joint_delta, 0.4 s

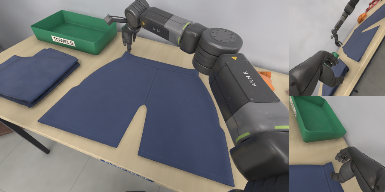R joints 102 27 -93 49 -108 58 -145, 757 -261 55, 0 0 -100, 99 -13 0, 46, tips 15 17 124, 21 77 125, 4 78 125, -12 78 122, -28 80 109. L joints 47 69 -28 105 122 -50 -63, 516 254 108, 40 -39 -83, -24 83 -50, 45, tips 15 -17 124, 21 -77 125, 4 -77 125, -12 -78 122, -28 -80 109. Torso joints 174. Base. Head -26 41. Camera 157 -35 449, 55 -33 -77, -43 -90 8

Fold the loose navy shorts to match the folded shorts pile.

R500501500502500500501501t500500500i500500500m500500500r500501500l500501500 L680398326449461405575501t500500500i500500500m500501500r500500500l500500500 B500500500
